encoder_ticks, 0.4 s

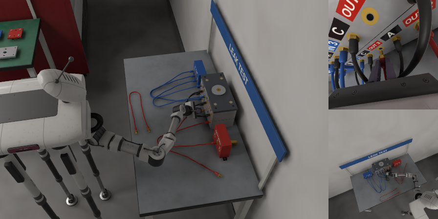R joints 33 81 -93 97 -138 49 94, 903 227 47, 71 37 -60, -1 -84 -54, 14. Torso joints 635. Base. Camera 479 -1034 1621, 9 64 -76, 99 -17 -2
2425,2971,992,3151,472,2603,3123,14,635,0,0,2048

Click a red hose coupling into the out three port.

2411,2970,995,3118,483,2589,3106,0,635,0,0,2048
